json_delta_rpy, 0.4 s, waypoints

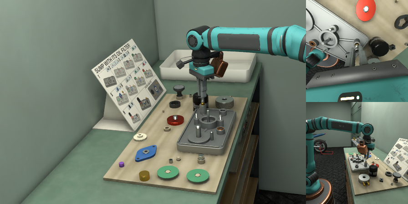R 607 -350 130, 1 2 -100, 63 -77 0, 12. Camera 385 1150 788, 25 -88 -41, -97 -23 -10

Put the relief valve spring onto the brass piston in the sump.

{"arm": {"position": {"x": -0.4, "y": 0.3, "z": -11.8}, "rotation": {"roll": 0.3, "pitch": -0.4, "yaw": 0.0}, "grip": 0.00}}
